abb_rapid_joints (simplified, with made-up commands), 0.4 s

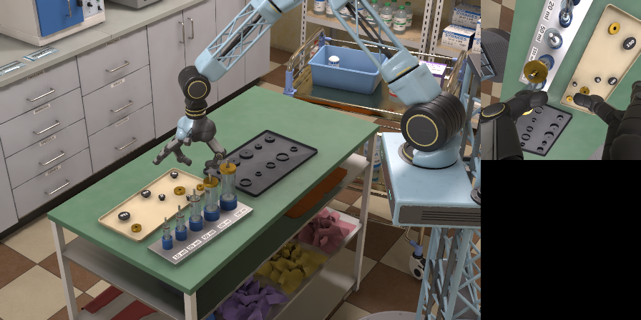R joints 35 43 38 103 -35 47 33, 719 -91 178, -1 0 -100, 98 -22 -1, 43, tips 0 -34 157, 30 124 157, 0 32 160, -30 125 157. Torso joints 626. Camera 464 1643 1300, 6 -84 -53, -100 -7 0
MoveAbsJ [35.2,43.2,37.7,102.6,-35.1,46.9,32.7], v10, fine, tool0;
g_MoveTo 42.8;
Set_thumb [0.0,-34.2,157.3];
Set_index [30.3,124.4,156.9];
Set_middle [0.0,31.8,160.4];
Set_ring [-30.3,124.6,157.1];
Set_torso [625.9];

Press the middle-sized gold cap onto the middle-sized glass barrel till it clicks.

MoveAbsJ [39.6,53.3,41.5,92.0,-42.7,51.5,2.6], v300, fine, tool0;
g_MoveTo 41.4;
Set_thumb [0.0,-32.9,157.5];
Set_index [30.3,123.6,157.7];
Set_middle [0.0,30.9,160.3];
Set_ring [-30.3,124.7,156.5];
